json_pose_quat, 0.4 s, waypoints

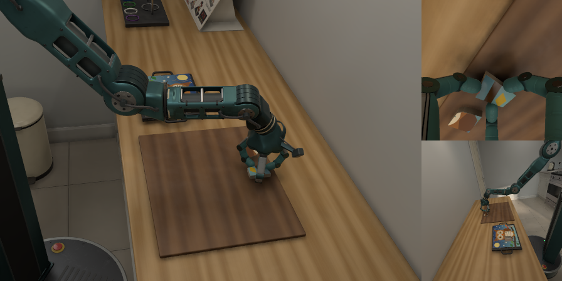R 613 165 20, 0 0 -100, -82 -58 0, 36, tips 0 -25 135, 23 14 136, -23 13 137. Base. Camera 654 -712 809, -15 76 -63, 96 25 7
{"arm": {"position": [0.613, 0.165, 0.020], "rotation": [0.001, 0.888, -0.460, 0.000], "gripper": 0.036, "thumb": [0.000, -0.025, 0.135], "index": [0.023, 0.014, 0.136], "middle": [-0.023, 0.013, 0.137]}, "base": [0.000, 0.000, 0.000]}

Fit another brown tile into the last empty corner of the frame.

{"arm": {"position": [0.605, 0.178, 0.059], "rotation": [0.072, 0.938, -0.327, 0.084], "gripper": 0.021, "thumb": [0.000, -0.019, 0.132], "index": [0.012, 0.007, 0.129], "middle": [-0.012, 0.006, 0.130]}}
